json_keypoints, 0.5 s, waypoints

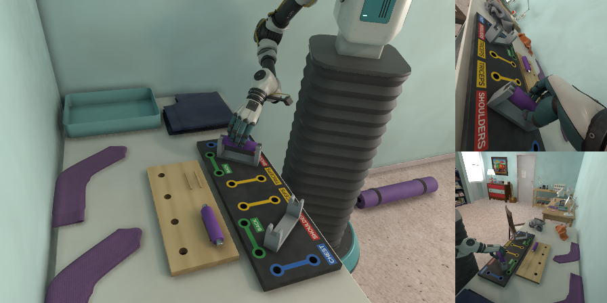R 273 -351 96, 28 -25 -93, 95 -10 31, 27, tips 15 26 124, 21 67 125, 4 67 125, -12 64 122, -28 64 109. Base. Camera 1179 -298 706, -81 -9 -59, -16 99 7
{"arm": {"points": [239.7, -321.3, 207.8, 251.1, -348.5, 89.1, 295.1, -353.3, 103.6], "thumb": [15.4, 25.9, 124.0], "index": [20.9, 67.5, 125.3], "middle": [4.4, 67.5, 124.8], "ring": [-12.5, 64.4, 121.6], "little": [-27.6, 64.2, 109.0]}, "base": [0.0, 0.0, 0.000]}

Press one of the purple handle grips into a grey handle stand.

{"arm": {"points": [241.2, -320.9, 208.2, 259.5, -348.9, 91.8, 289.7, -352.1, 101.8], "thumb": [16.2, 46.9, 117.9], "index": [20.1, 55.0, 121.9], "middle": [4.4, 62.4, 123.3], "ring": [-12.4, 61.5, 120.7], "little": [-27.6, 64.6, 109.0]}}
